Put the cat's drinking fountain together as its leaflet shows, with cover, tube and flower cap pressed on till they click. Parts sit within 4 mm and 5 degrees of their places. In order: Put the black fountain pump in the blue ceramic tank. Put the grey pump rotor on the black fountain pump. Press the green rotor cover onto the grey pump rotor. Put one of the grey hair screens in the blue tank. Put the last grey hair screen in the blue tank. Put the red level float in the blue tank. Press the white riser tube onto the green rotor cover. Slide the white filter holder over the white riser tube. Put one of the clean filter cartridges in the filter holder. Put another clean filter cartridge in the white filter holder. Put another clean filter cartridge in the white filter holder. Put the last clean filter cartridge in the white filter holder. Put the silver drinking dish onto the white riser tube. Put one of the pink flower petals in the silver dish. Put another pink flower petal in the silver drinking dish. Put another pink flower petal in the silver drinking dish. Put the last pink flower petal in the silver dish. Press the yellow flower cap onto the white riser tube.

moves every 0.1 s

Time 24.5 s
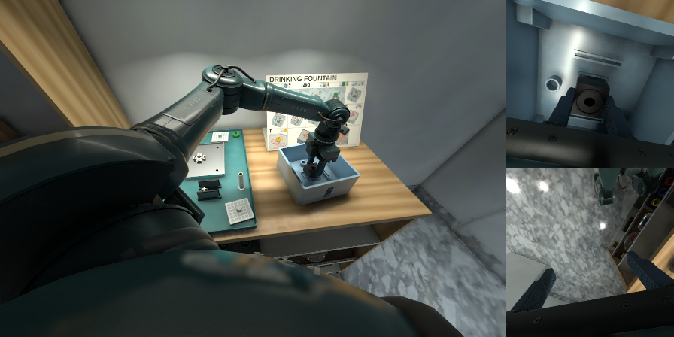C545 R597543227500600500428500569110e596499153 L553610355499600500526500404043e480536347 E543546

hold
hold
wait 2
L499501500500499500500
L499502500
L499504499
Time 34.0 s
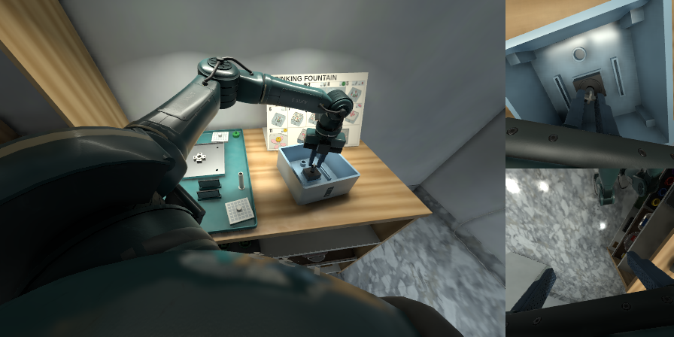C545 R597542227500600500428500569110e596498153 L553603355500600501597500474017e479533348 E543546

L500505500
L500505500
L500505500
L500505500
L500505500
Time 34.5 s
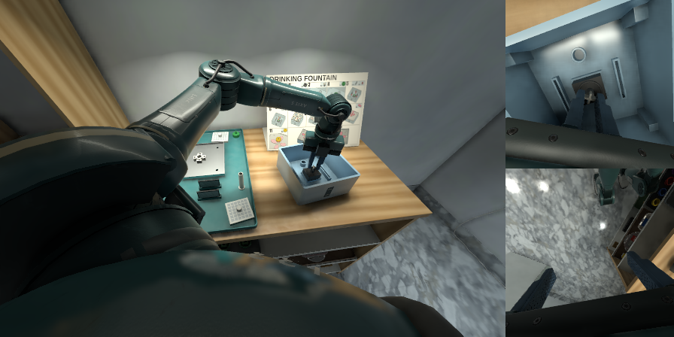C545 R597542227500600500428500569110e596498153 L553606355500600501597500474017e479534348 E543546

L500505500
L500505500
L500505500
L500505500
L500505500
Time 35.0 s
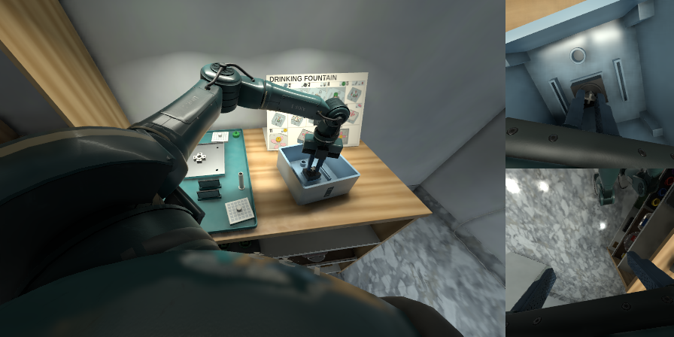C545 R597542227500600500428500569110e596498153 L553609355500600501597500474017e480535348 E543546

L500503500
hold
hold
L500501500500500500513
hold
hold
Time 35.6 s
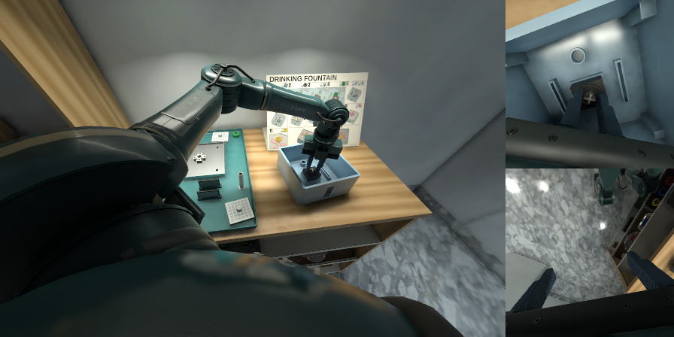C545 R597542227500600500428500569110e596498153 L553609355500600501597500474028e480536348 E543546

hold
L500493500
L500481500e498488500
L492471507500507500500e491484502
L480467517499520501500e479483503
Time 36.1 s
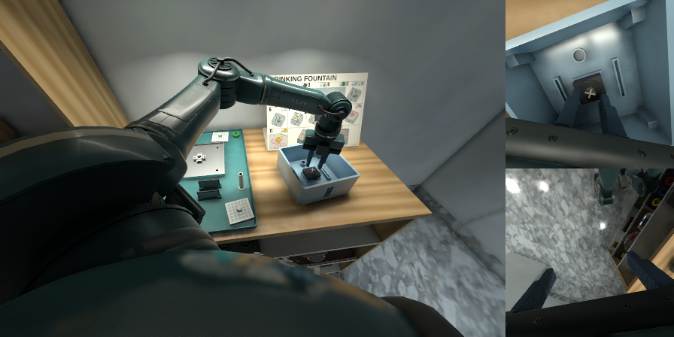C545 R597543227500600500428500569110e596499153 L551603356500600501595500470030e478532348 E543546

L469470527498531501500
L463478531497537501500
L461485533497539502500
L461493534498540502500
L461497534499540502500
